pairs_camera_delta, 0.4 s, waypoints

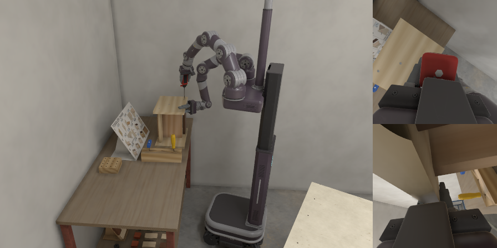R -44 -102 2103, -87 22 -44, 0 89 45, 22. L -13 -326 2169, -14 64 76, 94 -15 29, 46. Base. Camera 1908, 0 -89 -45

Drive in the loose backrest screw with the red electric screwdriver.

R: position x=+0 y=-2 z=-2 rotation rx=+0.7 ry=-0.3 rz=-0.5 grip=-22 | L: position x=+1 y=+8 z=+2 rotation rx=-0.3 ry=+0.6 rz=+1.0 grip=-10 | base forward=+0 left=+0 turn_left=+0.0
